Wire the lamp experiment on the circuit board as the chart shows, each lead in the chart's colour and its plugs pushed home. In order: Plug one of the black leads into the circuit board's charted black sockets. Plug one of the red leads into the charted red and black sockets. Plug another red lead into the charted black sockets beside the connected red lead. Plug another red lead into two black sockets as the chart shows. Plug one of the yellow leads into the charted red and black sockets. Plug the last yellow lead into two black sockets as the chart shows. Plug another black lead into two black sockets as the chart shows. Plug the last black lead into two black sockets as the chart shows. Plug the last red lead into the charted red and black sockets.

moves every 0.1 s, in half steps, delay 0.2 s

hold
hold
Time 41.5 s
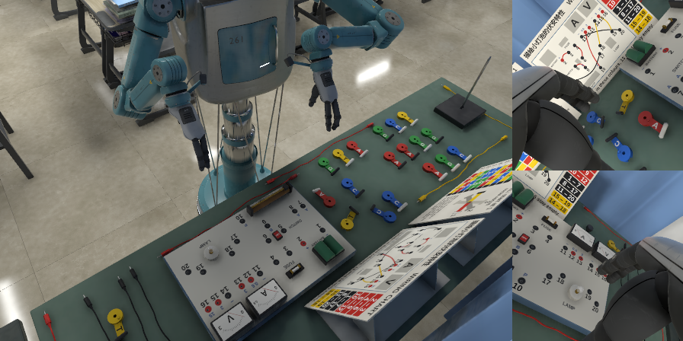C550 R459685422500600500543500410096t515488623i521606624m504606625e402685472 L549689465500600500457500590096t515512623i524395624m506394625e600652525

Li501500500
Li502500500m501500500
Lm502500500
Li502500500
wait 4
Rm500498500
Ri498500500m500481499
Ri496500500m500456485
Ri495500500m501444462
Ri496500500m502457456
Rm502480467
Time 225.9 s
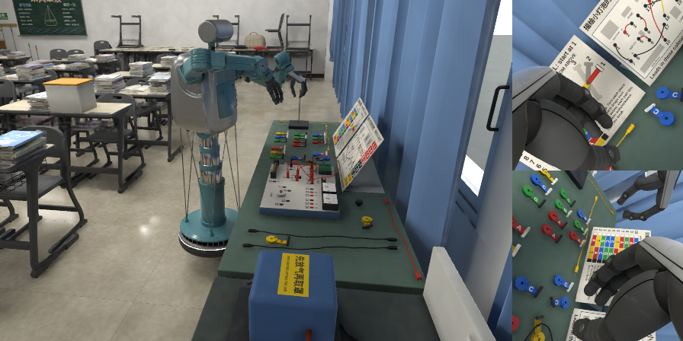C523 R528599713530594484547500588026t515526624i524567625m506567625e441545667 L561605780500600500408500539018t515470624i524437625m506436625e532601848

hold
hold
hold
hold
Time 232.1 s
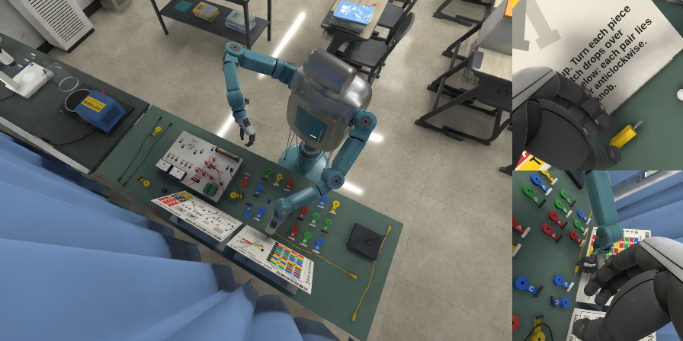C566 R470754402474594477566500425026t515526624i524567625m506567625e457710500 L501835304500600500550500587020t515471624i524436625m506435625e578773357

L498512500
L498508500
L498506500
L500502500
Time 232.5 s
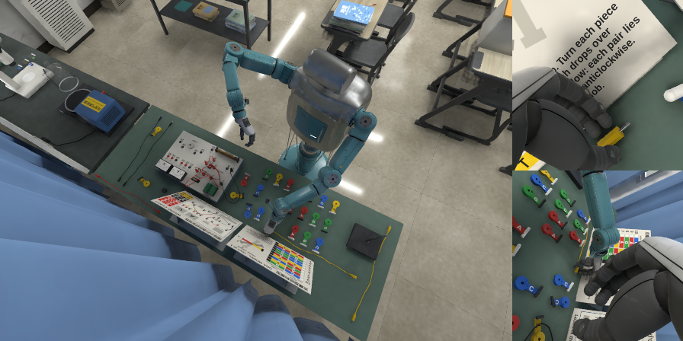C566 R470754402474594477566500425026t515526624i524567625m506567625e457710500 L499838305500600500550500587020t515471624i524436625m506435625e575773359

hold
hold
hold
L500502500t500498500i500503500m500502500
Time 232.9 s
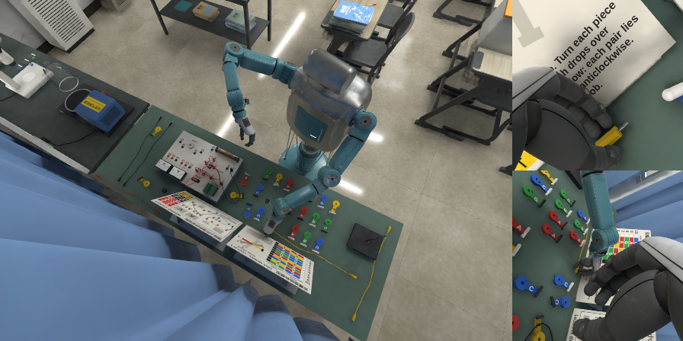C566 R470754402474594477566500425026t515526624i524567625m506567625e457710500 L499838305500600500550500587020t515471624i524436625m506435625e575773360

L500506500t500495500i500505500m500504500
L500508500i500505500
L500510500i500505500m500504500
L500512500t500495500i500505500m500504500
L502514500i500505500m500504500
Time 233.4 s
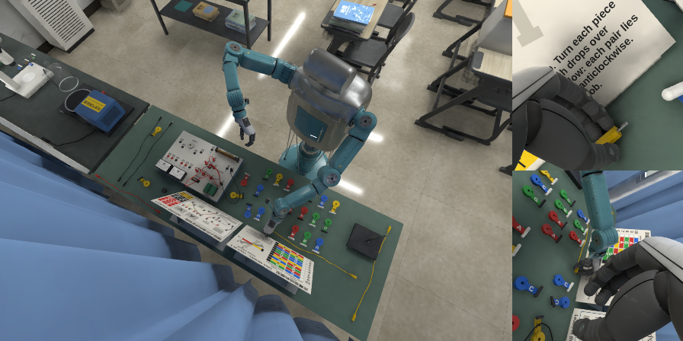C566 R470754402474594477566500425026t515526624i524567625m506567625e457710500 L499838305500600500550500587013t515468624i524440625m506439625e574773360

L502514500t500494500i500506500m500504501
Lt501497499i500502499m501500500
Lt501493498i499503499m500501499
Lt501489497i499504498m500502498
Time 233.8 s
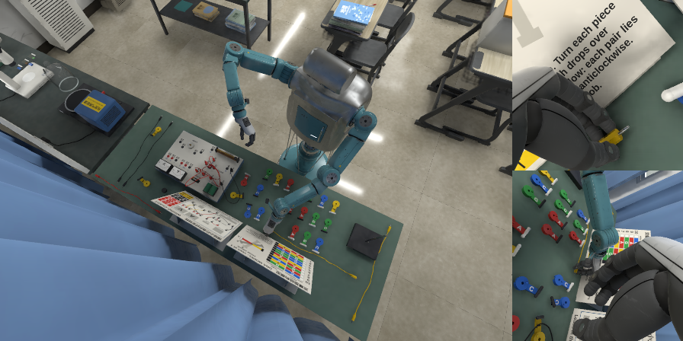C566 R471754402474594477566500425026t515526624i524567625m506567625e457710500 L499838305500600500550500587009t514468625i524444626m506442626e574773360

Lt502488496m499504498
Li499505498
hold
L502508500t502489497
